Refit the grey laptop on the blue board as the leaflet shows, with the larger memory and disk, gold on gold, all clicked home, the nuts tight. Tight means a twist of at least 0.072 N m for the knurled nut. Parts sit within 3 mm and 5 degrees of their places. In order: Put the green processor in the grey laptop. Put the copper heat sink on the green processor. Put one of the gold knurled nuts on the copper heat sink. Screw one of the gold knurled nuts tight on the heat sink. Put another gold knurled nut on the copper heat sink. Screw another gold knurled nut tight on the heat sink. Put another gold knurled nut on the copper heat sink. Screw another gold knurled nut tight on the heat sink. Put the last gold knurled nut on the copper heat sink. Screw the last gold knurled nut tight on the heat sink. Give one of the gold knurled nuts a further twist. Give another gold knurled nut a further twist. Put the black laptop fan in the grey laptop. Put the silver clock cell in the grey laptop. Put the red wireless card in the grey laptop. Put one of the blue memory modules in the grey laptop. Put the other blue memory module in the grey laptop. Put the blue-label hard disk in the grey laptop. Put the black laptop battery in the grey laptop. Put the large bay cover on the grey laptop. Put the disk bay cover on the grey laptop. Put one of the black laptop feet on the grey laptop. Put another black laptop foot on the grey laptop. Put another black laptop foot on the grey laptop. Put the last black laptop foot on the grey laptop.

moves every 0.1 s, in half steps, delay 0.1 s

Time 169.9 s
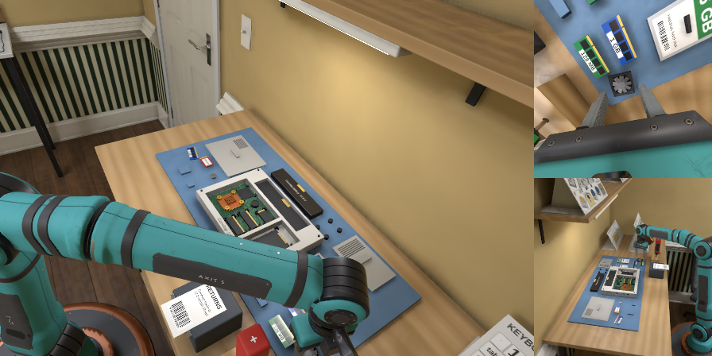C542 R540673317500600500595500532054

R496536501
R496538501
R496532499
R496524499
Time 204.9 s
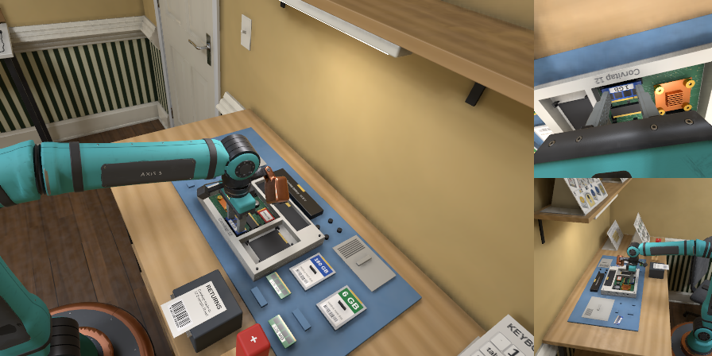C542 R495676397500600500445500583044

R498516499
R498518499
R498518499
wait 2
R498488499
R494460506500496500500
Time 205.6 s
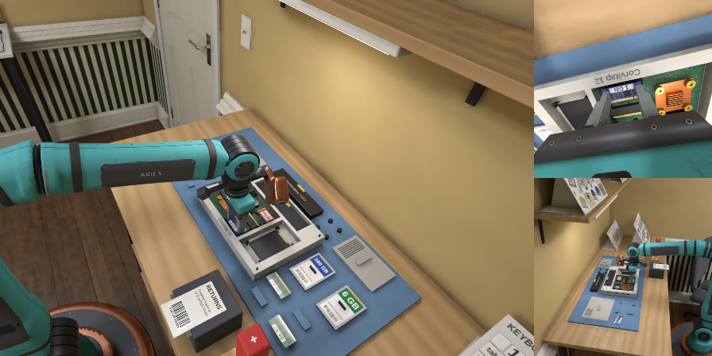C542 R495676397500600500445500583044

R476444540500482500500
R453446577500464500500
R437468610500448500500
R431484627500440500497
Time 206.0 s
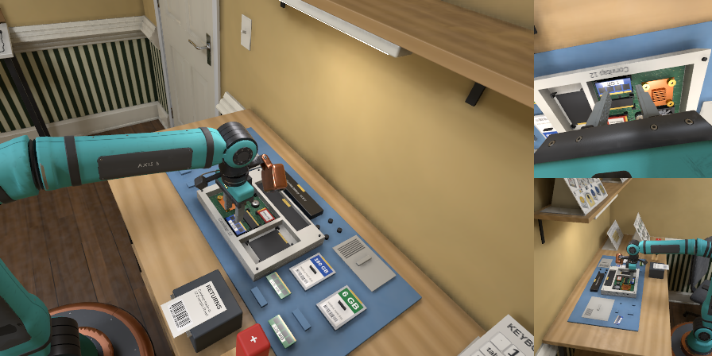C542 R491668406500600500434500575044

R425494633500436500500
R424498636501436502500
R422498637501436502500
R425498637503436501500
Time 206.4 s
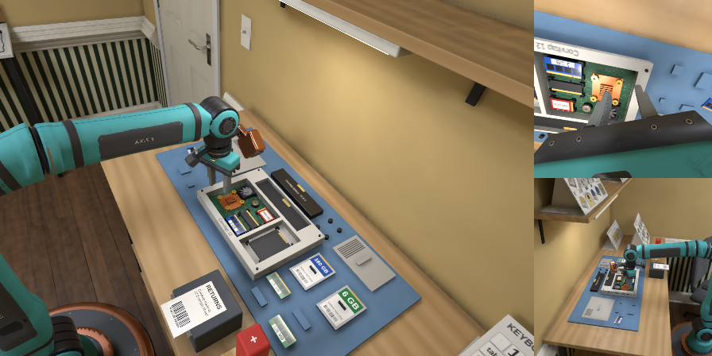C542 R478667429501600499410501544041

R423500637503436501500
R425500636503436501497
R424500636500436502497
R426500635500438502500
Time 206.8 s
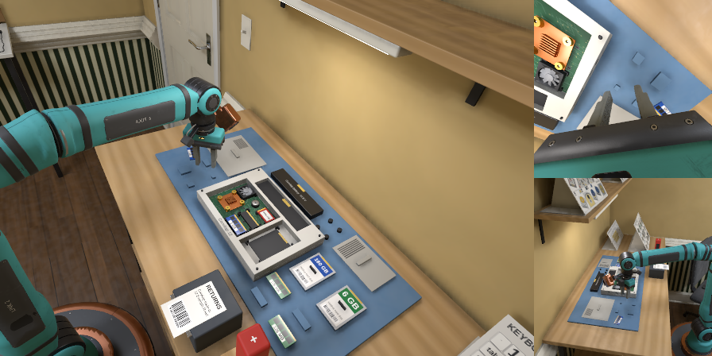C542 R465667454501600499400501506038

R428504626502442502500
R437510612502448502500
R454522579502462500500
R475530547502478501500
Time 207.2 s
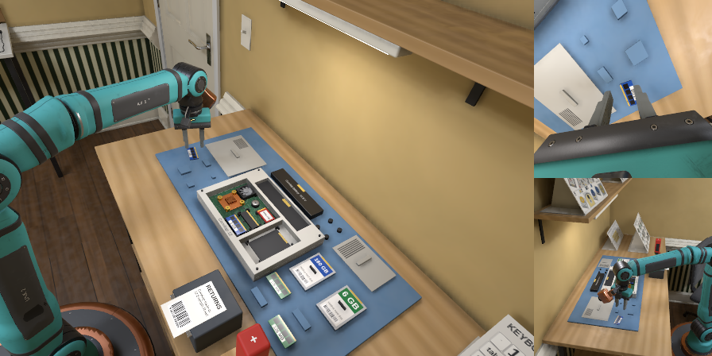C542 R453669476501600499404500471038

R490524518
hold
hold
hold
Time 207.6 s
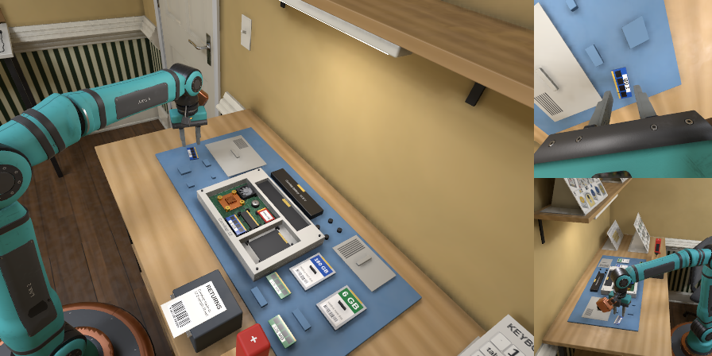C542 R451673480501600500406500465038

hold
hold
R501498496
R503498497
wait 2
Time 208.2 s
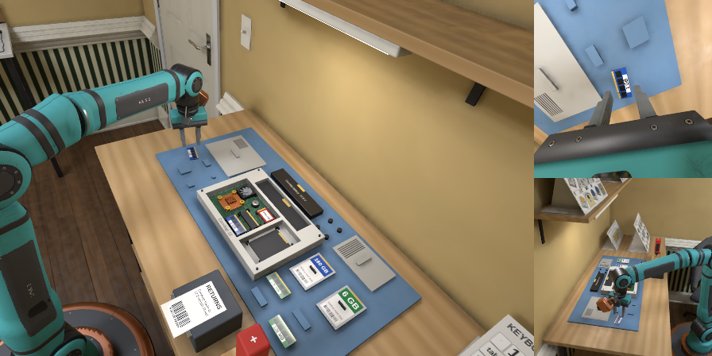C542 R451673480500600500406500466038

hold
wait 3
R498512499
R500528500
R500542500
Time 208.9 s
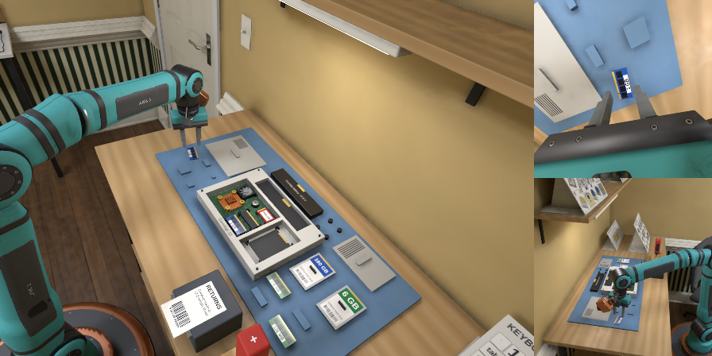C542 R451675480500600500406500466038

R500542500
R499534497
R499524497
R499514497
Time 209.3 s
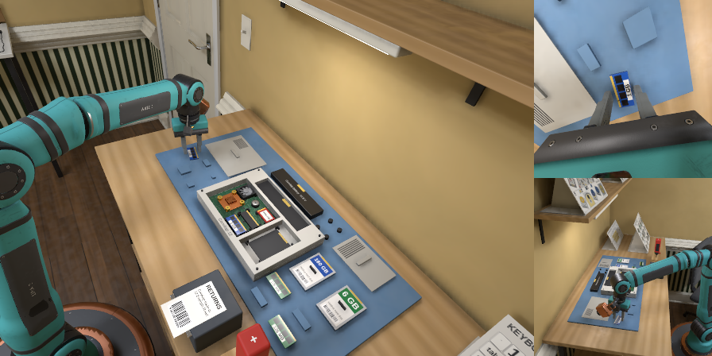C542 R451682480500600500406500466038

R501508498
hold
hold
hold
R499498497500498500485
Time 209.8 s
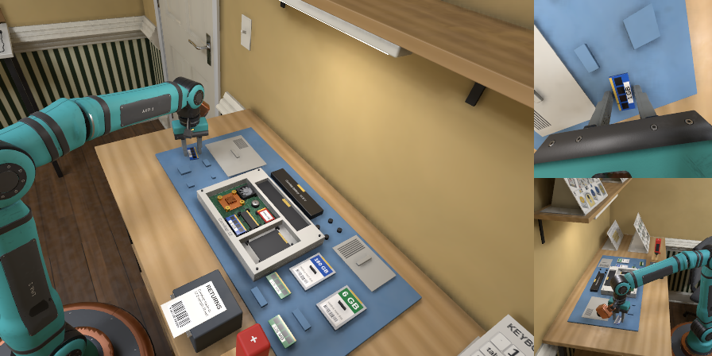C542 R451683480500600500406500466038

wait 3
R499498497500500500492
hold
hold
R501470498
R502444494
